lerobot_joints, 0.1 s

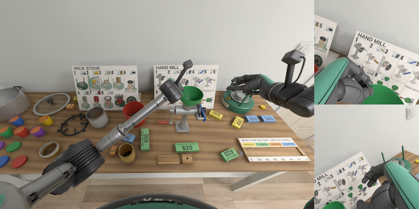R joints -26 66 24 134 37 -48 106, 468 -300 360, 57 59 -57, 71 -70 -1, 36, tips 15 21 124, 24 72 126, 6 72 125, -10 40 66, -21 39 60. L joints 38 3 -51 92 -6 -72 111, 553 -120 276, 40 -65 -65, -82 -57 7, 0, tips 16 -40 124, 20 -53 126, 4 -53 125, -12 -48 121, -27 -49 110. Torso joints 448. Base. Head 0 46. Camera 81 0 649, 70 0 -72, 0 -100 0
{"right_j1.pos": -25.9, "right_j2.pos": 65.5, "right_j3.pos": 23.7, "right_j4.pos": 133.8, "right_j5.pos": 36.7, "right_j6.pos": -48.3, "right_j7.pos": 106.5, "right_grip.pos": 37, "right_thumb_x.pos": 14.7, "right_thumb_y.pos": 21.5, "right_thumb_z.pos": 124.2, "right_index_x.pos": 24.0, "right_index_y.pos": 72.1, "right_index_z.pos": 125.7, "right_middle_x.pos": 5.9, "right_middle_y.pos": 72.3, "right_middle_z.pos": 125.5, "right_ring_x.pos": -9.8, "right_ring_y.pos": 40.2, "right_ring_z.pos": 66.1, "right_little_x.pos": -21.0, "right_little_y.pos": 39.1, "right_little_z.pos": 59.7, "left_j1.pos": 38.0, "left_j2.pos": 2.6, "left_j3.pos": -51.5, "left_j4.pos": 92.2, "left_j5.pos": -5.7, "left_j6.pos": -71.5, "left_j7.pos": 110.7, "left_grip.pos": 0, "left_thumb_x.pos": 15.8, "left_thumb_y.pos": -40.2, "left_thumb_z.pos": 124.4, "left_index_x.pos": 20.5, "left_index_y.pos": -52.7, "left_index_z.pos": 125.6, "left_middle_x.pos": 4.2, "left_middle_y.pos": -53.2, "left_middle_z.pos": 125.4, "left_ring_x.pos": -12.4, "left_ring_y.pos": -47.7, "left_ring_z.pos": 121.2, "left_little_x.pos": -27.3, "left_little_y.pos": -48.9, "left_little_z.pos": 109.7, "t1.pos": 448.4, "forward.pos": 0.0, "left.pos": 0.0, "turn_left.pos": 0.0, "pan.pos": -0.1, "tilt.pos": 45.7}

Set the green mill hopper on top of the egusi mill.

{"right_j1.pos": -25.9, "right_j2.pos": 65.5, "right_j3.pos": 23.8, "right_j4.pos": 133.8, "right_j5.pos": 36.7, "right_j6.pos": -48.2, "right_j7.pos": 106.4, "right_grip.pos": 37, "right_thumb_x.pos": 14.9, "right_thumb_y.pos": 21.6, "right_thumb_z.pos": 124.2, "right_index_x.pos": 23.9, "right_index_y.pos": 72.1, "right_index_z.pos": 125.8, "right_middle_x.pos": 5.9, "right_middle_y.pos": 72.9, "right_middle_z.pos": 125.5, "right_ring_x.pos": -9.8, "right_ring_y.pos": 40.2, "right_ring_z.pos": 66.1, "right_little_x.pos": -21.6, "right_little_y.pos": 39.2, "right_little_z.pos": 59.2, "left_j1.pos": 37.8, "left_j2.pos": 2.5, "left_j3.pos": -51.4, "left_j4.pos": 92.0, "left_j5.pos": -5.5, "left_j6.pos": -71.4, "left_j7.pos": 110.7, "left_grip.pos": 0, "left_thumb_x.pos": 19.3, "left_thumb_y.pos": -61.0, "left_thumb_z.pos": 115.5, "left_index_x.pos": 20.5, "left_index_y.pos": -41.3, "left_index_z.pos": 120.8, "left_middle_x.pos": 4.9, "left_middle_y.pos": -46.2, "left_middle_z.pos": 121.9, "left_ring_x.pos": -11.9, "left_ring_y.pos": -46.4, "left_ring_z.pos": 120.1, "left_little_x.pos": -27.2, "left_little_y.pos": -48.9, "left_little_z.pos": 109.7, "t1.pos": 448.4, "forward.pos": 0.1, "left.pos": 0.0, "turn_left.pos": 0.0, "pan.pos": -0.1, "tilt.pos": 45.7}
